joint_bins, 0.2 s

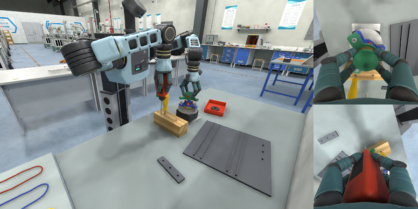R joints 108 65 -85 125 -71 102 112, 369 -224 256, 0 1 -100, -65 76 1, 16, tips 19 -15 129, 19 17 130, -19 19 131, -19 -17 130. L joints 112 13 -109 91 -69 77 51, 448 -6 167, 0 0 -100, 94 -35 0, 34, tips 20 24 130, 19 -26 131, -19 -26 131, -19 26 131. Torso joints 668. Base. Camera 610 -782 476, -39 81 -44, 90 44 2

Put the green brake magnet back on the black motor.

128 128 128 128 128 128 128 3 128 128 128 128 128 128 128 128 128 128 128 128 128 127 128 127 128 128 128 43 128 128 128 128 128 128 128 128 128 128 128 128 128 128 128 128
